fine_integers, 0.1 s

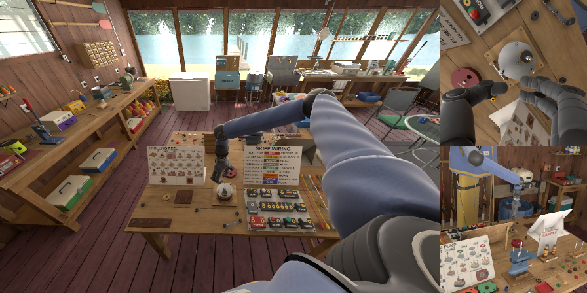R 707 -275 155, 0 0 -100, -48 88 0, 20, tips 0 -22 158, 15 20 160, -15 21 160. Base. Camera 135 -40 935, 72 -28 -63, -37 -93 0
70710,-27545,15545,7750,-30411,-11,1978,0,-2183,15841,1517,2027,15994,-1517,2063,15993,0,0,0

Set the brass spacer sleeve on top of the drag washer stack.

77531,-27702,11733,9719,-29827,-30,1964,0,-2156,15839,1517,2090,15984,-1517,2073,15985,-6,-5,-2
